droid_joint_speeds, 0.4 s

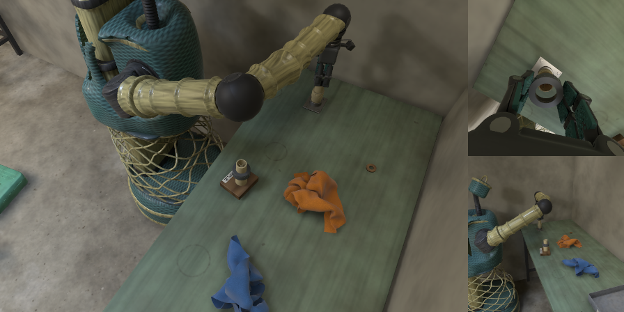R joints 119 10 82 97 117 84 -114, 617 201 141, 1 0 -100, 30 -95 0, 54. Torso joints 414. Base. Camera 810 -811 1003, -29 51 -81, 88 48 -1

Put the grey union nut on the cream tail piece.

[-0.07, 0.00, -0.01, 0.05, -0.08, -0.03, -0.21, 0.60, 0.001, 0.000, 0.000, 0.000]
